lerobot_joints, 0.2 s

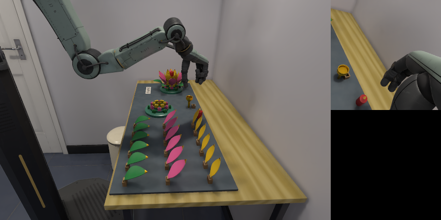R joints 38 13 104 20 -83 -30, 566 -268 221, 3 0 -100, 100 -8 3, 58, tips 20 15 149, 31 92 150, 8 92 150, -13 48 80. Torso joints 760. Base. Camera -52 -815 509, 56 68 -47, 77 -64 0
{"j1.pos": 38.0, "j2.pos": 13.0, "j3.pos": 103.7, "j4.pos": 20.4, "j5.pos": -83.1, "j6.pos": -29.9, "grip.pos": 50, "thumb_x.pos": 19.7, "thumb_y.pos": 15.2, "thumb_z.pos": 148.7, "index_x.pos": 30.7, "index_y.pos": 92.3, "index_z.pos": 150.0, "middle_x.pos": 8.1, "middle_y.pos": 92.4, "middle_z.pos": 149.8, "ring_x.pos": -13.3, "ring_y.pos": 48.5, "ring_z.pos": 79.6, "t1.pos": 760.3, "forward.pos": 0.0, "left.pos": 0.0, "turn_left.pos": 0.0}

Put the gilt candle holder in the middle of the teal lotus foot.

{"j1.pos": 31.7, "j2.pos": 12.4, "j3.pos": 100.2, "j4.pos": 16.9, "j5.pos": -76.2, "j6.pos": -24.8, "grip.pos": 47, "thumb_x.pos": 19.7, "thumb_y.pos": 19.3, "thumb_z.pos": 148.2, "index_x.pos": 30.7, "index_y.pos": 91.3, "index_z.pos": 150.1, "middle_x.pos": 8.1, "middle_y.pos": 91.4, "middle_z.pos": 149.9, "ring_x.pos": -13.0, "ring_y.pos": 48.3, "ring_z.pos": 79.9, "t1.pos": 760.3, "forward.pos": 0.0, "left.pos": 0.0, "turn_left.pos": 0.0}
